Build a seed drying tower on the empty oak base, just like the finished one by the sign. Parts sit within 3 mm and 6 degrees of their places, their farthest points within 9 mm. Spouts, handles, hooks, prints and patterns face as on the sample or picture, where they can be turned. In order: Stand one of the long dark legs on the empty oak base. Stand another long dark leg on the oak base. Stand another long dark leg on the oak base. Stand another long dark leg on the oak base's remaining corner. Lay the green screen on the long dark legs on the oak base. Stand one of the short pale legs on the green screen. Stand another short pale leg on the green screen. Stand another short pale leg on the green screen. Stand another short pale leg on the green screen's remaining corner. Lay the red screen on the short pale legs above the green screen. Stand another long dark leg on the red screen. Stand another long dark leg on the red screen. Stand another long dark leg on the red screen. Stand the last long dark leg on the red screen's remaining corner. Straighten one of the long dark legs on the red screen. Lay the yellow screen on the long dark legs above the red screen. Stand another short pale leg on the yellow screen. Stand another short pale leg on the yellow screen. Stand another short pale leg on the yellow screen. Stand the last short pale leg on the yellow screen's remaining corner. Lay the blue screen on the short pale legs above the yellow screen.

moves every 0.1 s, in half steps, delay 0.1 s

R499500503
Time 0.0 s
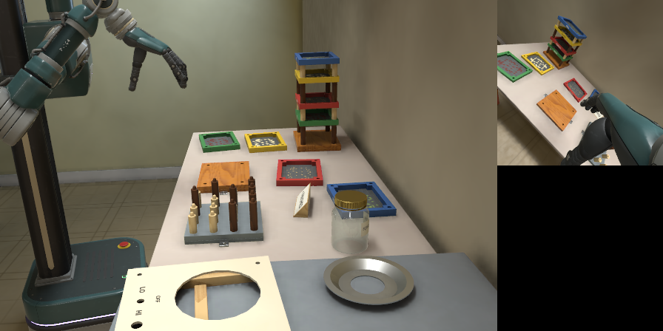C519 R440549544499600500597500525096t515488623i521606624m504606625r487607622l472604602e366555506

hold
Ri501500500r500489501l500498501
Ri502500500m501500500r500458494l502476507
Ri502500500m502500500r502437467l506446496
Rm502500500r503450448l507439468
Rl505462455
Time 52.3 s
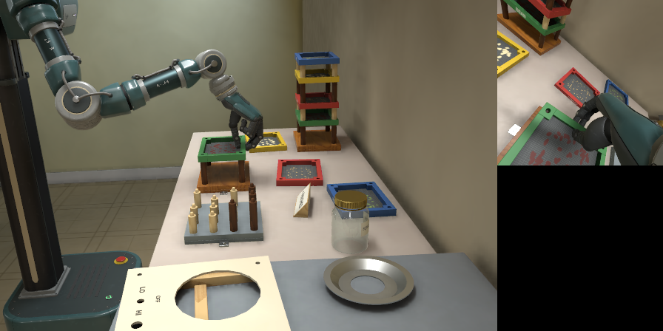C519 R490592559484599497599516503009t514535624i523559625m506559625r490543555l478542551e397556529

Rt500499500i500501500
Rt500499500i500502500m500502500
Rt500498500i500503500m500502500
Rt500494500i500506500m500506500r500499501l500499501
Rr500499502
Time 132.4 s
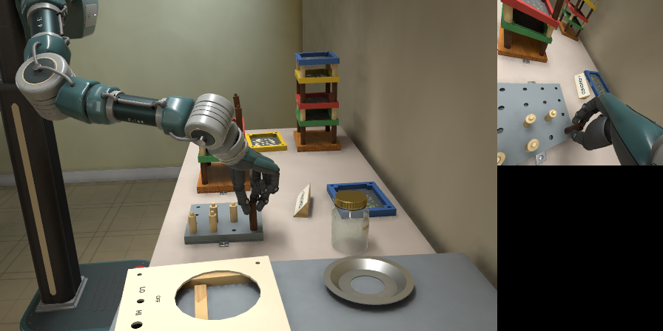C519 R495598474500600500569500573009t515533625i524557626m506558626r490540566l479539560e404536478

R496470508t502517493l501500497
R492448517500496500500t501514495i498493498r500500497l501501497
R478440546500488500500t501510496i499494498m500494497r500500497l501500497
R462444577500478500500t501510497r500500497l500500498
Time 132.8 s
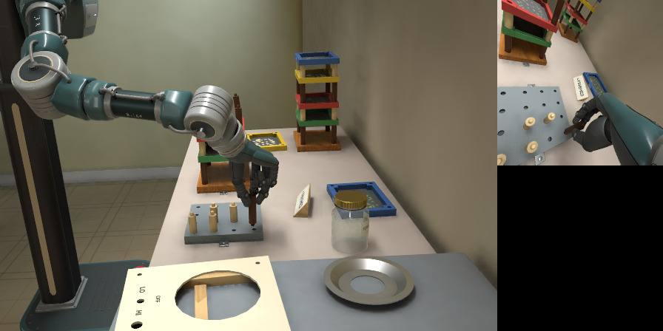C519 R494592476500600500567500574007t515536624i524557625m506558625r490540562l479540556e401533475

R452448599500474500500r500500497l500500498
R452448601500474500500t501513496m500494497l500500498
R452450601500474500500t501515495i498493498m500493497r500501497l500501498
R452452601500472500500t501517494i498492497m500492496l500501498
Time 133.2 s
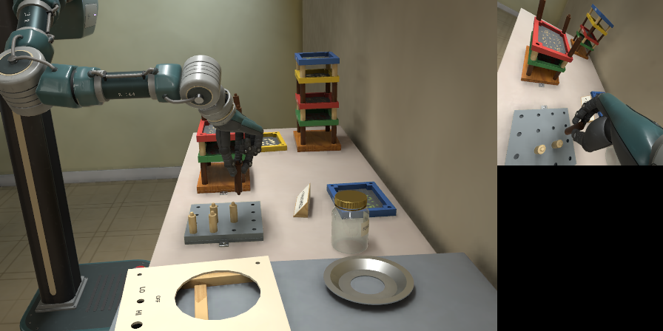C519 R485581495500600500554500584007t515535624i524556625m506558625r490540559l479540553e393531472

R452450601500472500500
R452450601501474502500r499501499l500501499
R452450601501474502500
R452452601500474500500
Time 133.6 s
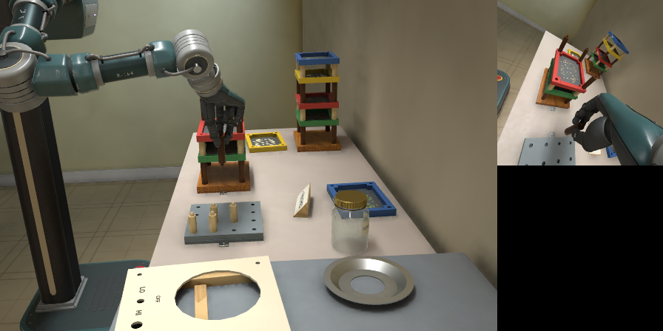C519 R476572515500600500537500593007t515535624i524556625m506558625r490541557l478541551e392529471

R454452600500474500500r500501499
R453454596501474502500
R462460580501478502500
R472470559500484500500
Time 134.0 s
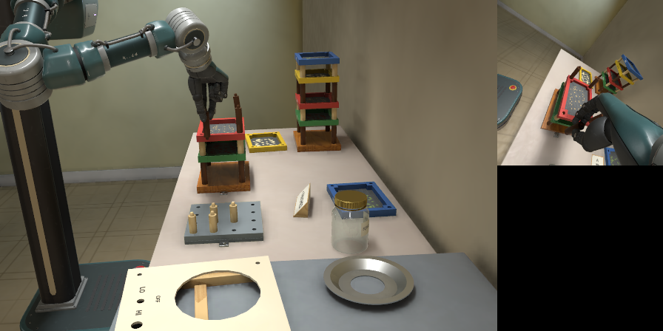C519 R466562534500600499520501598007t515535624i524556625m506558625r490542556l478541551e396529471

R485484532502492499500
R493494512t501511497i499495499m500494498r500501499
hold
Ri498495498
